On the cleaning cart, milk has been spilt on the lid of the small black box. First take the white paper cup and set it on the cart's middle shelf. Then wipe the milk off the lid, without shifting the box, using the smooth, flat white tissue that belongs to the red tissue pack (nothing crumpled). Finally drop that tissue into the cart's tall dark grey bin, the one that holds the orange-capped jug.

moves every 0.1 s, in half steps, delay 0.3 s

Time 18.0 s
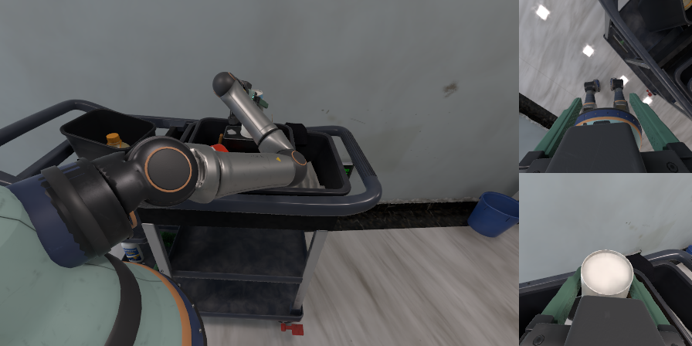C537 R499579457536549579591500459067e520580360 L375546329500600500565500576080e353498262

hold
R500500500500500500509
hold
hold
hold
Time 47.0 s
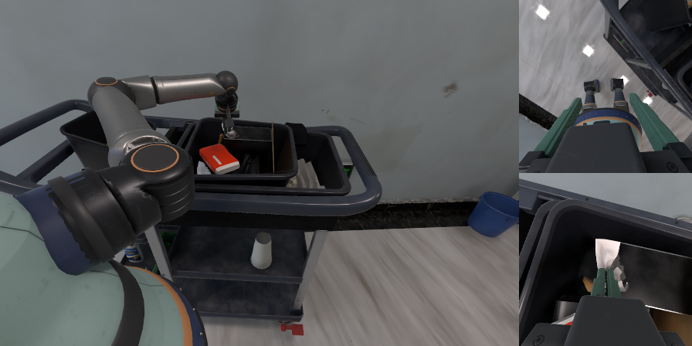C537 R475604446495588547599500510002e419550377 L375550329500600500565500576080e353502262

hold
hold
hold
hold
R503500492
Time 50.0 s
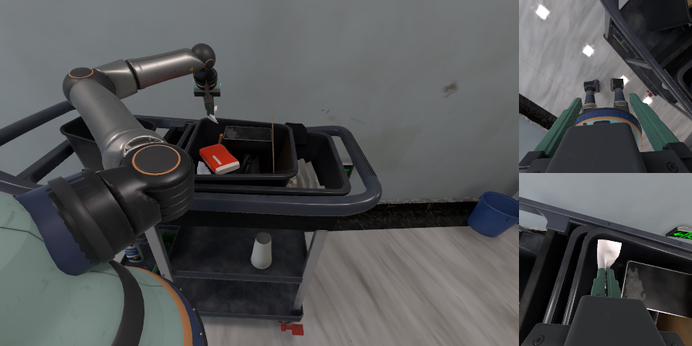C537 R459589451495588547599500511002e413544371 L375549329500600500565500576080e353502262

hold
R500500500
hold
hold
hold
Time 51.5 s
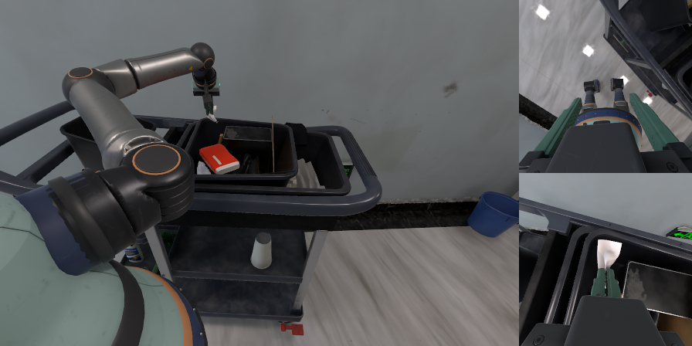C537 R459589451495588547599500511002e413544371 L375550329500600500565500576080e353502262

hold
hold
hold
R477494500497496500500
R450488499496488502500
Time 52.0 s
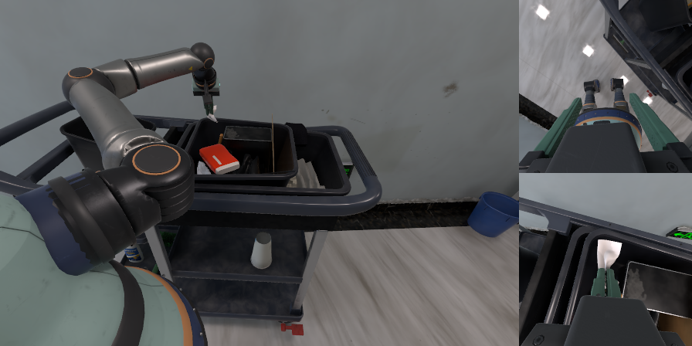C537 R459589451495588547599500511002e413544371 L375550329500600500565500576080e353502262

R420480498496480505500
R402476499496476505500
R386472496496472505500
R379472491496470505500
R375474487493468505500
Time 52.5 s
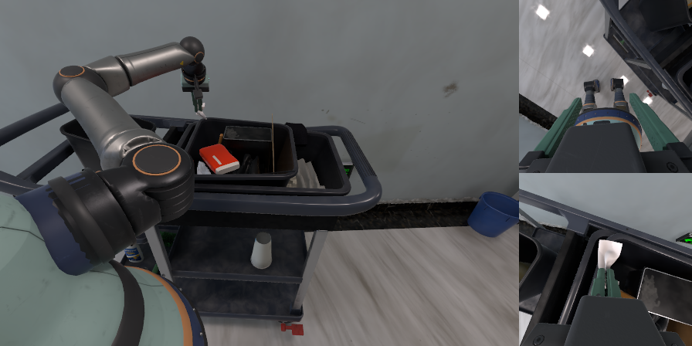C537 R443585451487589543597503524002e410542367 L375550329500600500565500576080e353502262

R374478485493468505500e489484479
R374486482496466505500e487488477
R374494479496466505500e490494484
R379516478494466501500e492506491
R390538481494466498500
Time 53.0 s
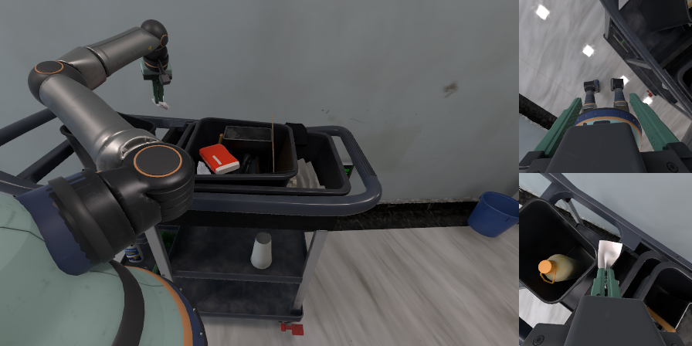C537 R409579448472590533585508552002e406539361 L375550329500600500565500576080e353502262

R419560492498474493500
R453568504503484490500
R478560508506490489500
R493542509506494492500
R499520507
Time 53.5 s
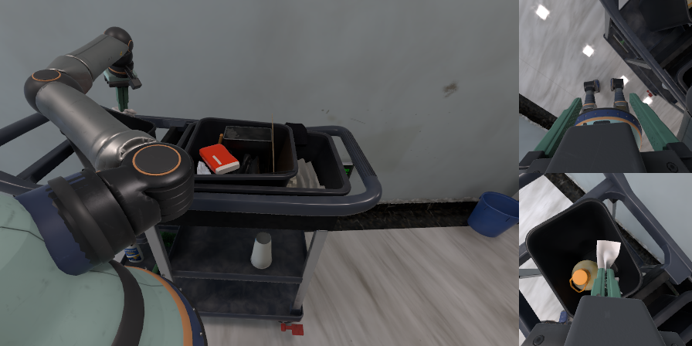C537 R384590445470593522570506572002e404545361 L375550329500600500565500576080e353502262

R500506503501500498500
hold
hold
hold
hold
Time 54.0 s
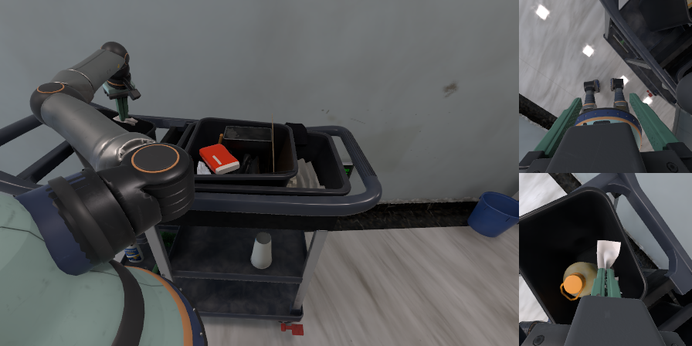C537 R383596446473593524568501573002e404549361 L375550329500600500565500576080e353502262

hold
hold
hold
hold
hold
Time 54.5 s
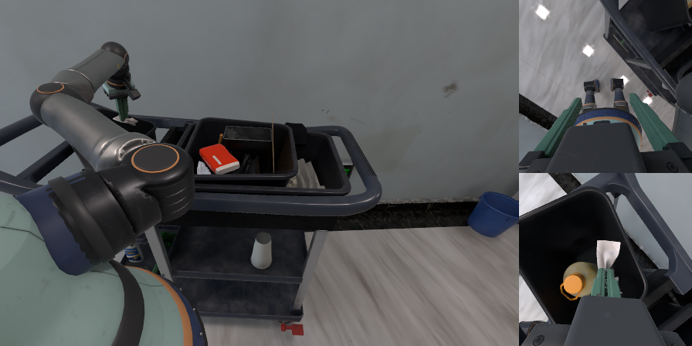C537 R383596446473593524568501573002e404549361 L375550329500600500565500576080e353502262

hold
hold
hold
hold
hold
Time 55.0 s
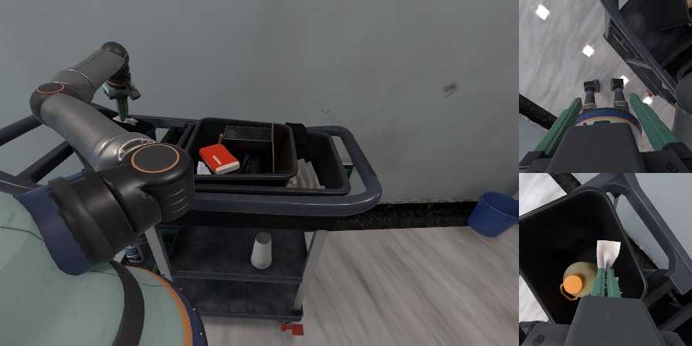C537 R383596446473593524568501573002e404549361 L375550329500600500565500576080e353502262

hold
hold
hold
hold
hold
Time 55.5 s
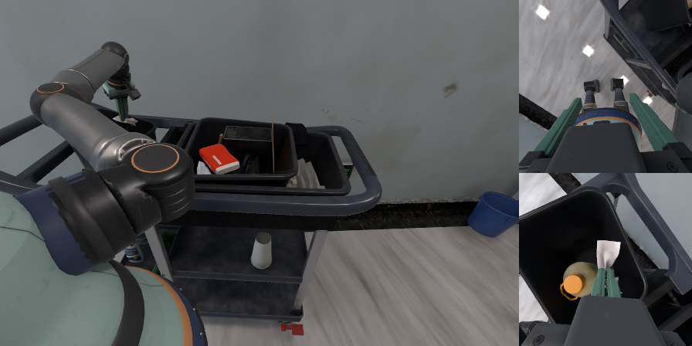C537 R383596446473593524568501573002e404549361 L375550329500600500565500576080e353502262

hold
hold
hold
hold
hold
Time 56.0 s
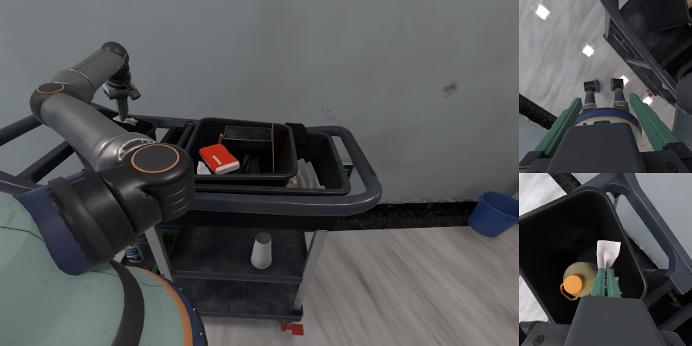C537 R383596446473593524568501573002e404549361 L375550329500600500565500576080e353502262

hold
R500500500500500500538
hold
hold
hold
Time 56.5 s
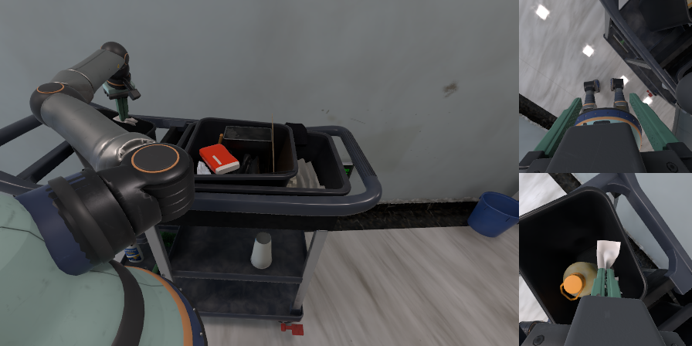C537 R383596446473593524568501573005e404549361 L375550329500600500565500576080e353502262

hold
hold
R500498500500500500540
R501488498
R507472495
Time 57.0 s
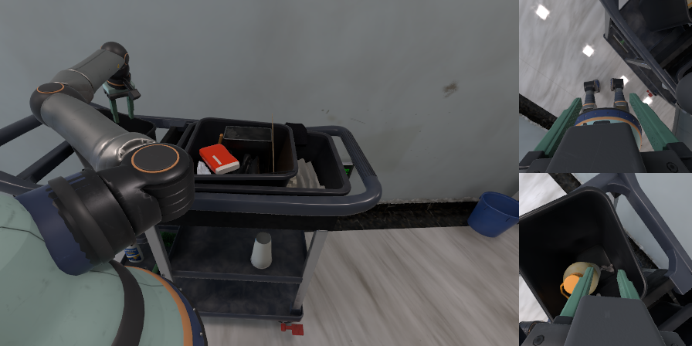C537 R383596446473593524568501573040e404549361 L375550329500600500565500576080e353502262

R512454492
R514436488
R517422485e506456492
R518412484e511450493
R518418484e511456496
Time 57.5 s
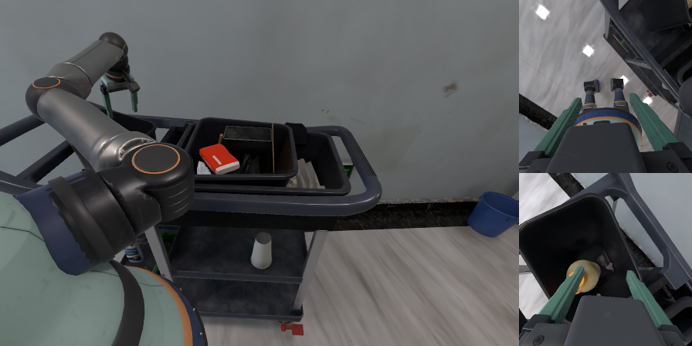C537 R385586444473593524568501573079e404544360 L375550329500600500565500576080e353502262

R517432488e511464499
R512450492
R508464493
R504480495
hold
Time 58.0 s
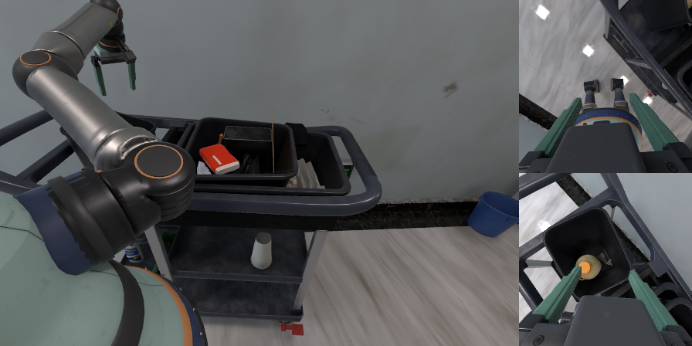C537 R389566441472593524568501573080e406533359 L375550329500600500565500576080e353502262

R500500500
hold
R500500500
hold
hold
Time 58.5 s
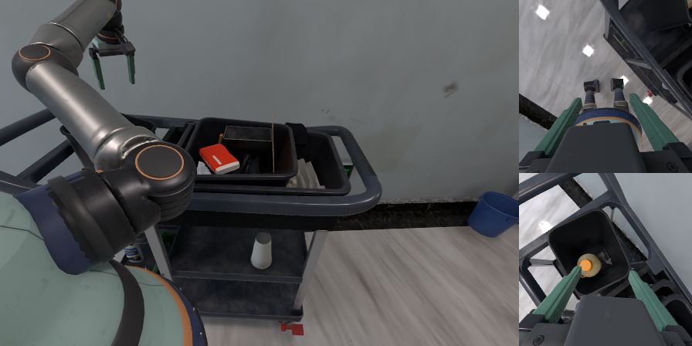C537 R390564440473593524568501573080e407532359 L375550329500600500565500576080e353502262

hold
hold
hold
hold
hold
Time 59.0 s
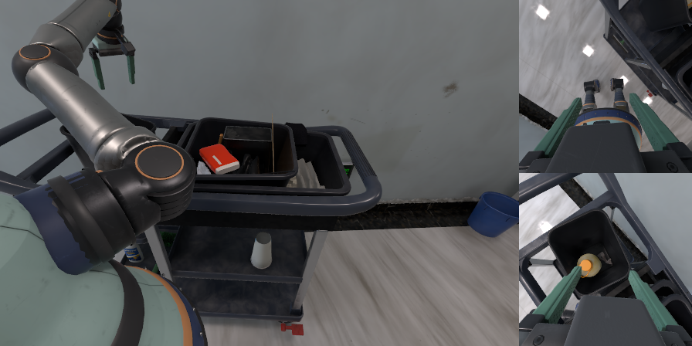C537 R390564440472593524568501573080e407532359 L375550329500600500565500576080e353502262

hold
hold
hold
hold
hold
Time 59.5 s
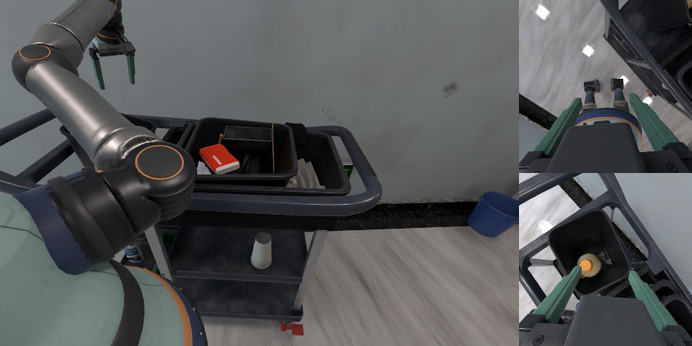C537 R390564440472593524568501573080e407532359 L375550329500600500565500576080e353502262

hold
hold
hold
hold
hold
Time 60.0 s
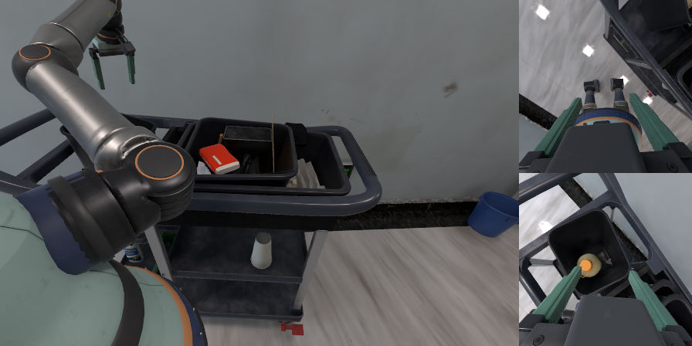C537 R390564440472593524568501573080e407532359 L375550329500600500565500576080e353502262

done
